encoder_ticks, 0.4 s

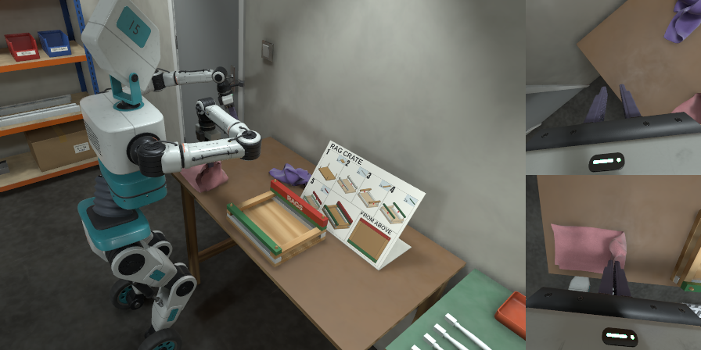R joints 90 19 -84 112 -88 98 -88, 353 -36 107, -1 -4 -100, 2 -100 4, 3. L joints 91 33 -82 75 85 -81 13, 623 172 139, 27 -15 -95, -49 -87 0, 30. Torso joints 305. Base. Camera -269 -1211 941, 51 66 -56, 81 -59 4
3068,2264,1093,3319,1052,3165,1046,3,3084,2426,1114,2904,3014,1126,2192,30,305,0,0,2048

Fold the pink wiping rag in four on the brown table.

3065,2089,1064,3174,1028,3159,1075,0,3083,2426,1115,2904,3014,1127,2191,30,305,0,0,2048
